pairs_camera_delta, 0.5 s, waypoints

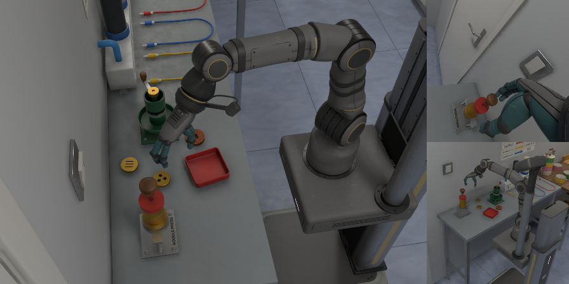R -76 24 1024, 0 62 79, -77 50 -39, 56, tips 12 5 105, 18 73 106, 3 74 105. Base. Camera 1118, -1 -62 -79

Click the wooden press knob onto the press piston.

position x=+15 y=-9 z=+1 rotation rx=+0.2 ry=+0.2 rz=-0.2 thumb thumb_x=+0 thumb_y=+0 thumb_z=+0 index index_x=+1 index_y=+0 index_z=+0 middle middle_x=+0 middle_y=+1 middle_z=+0 | base forward=+0 left=+0 turn_left=+0.0
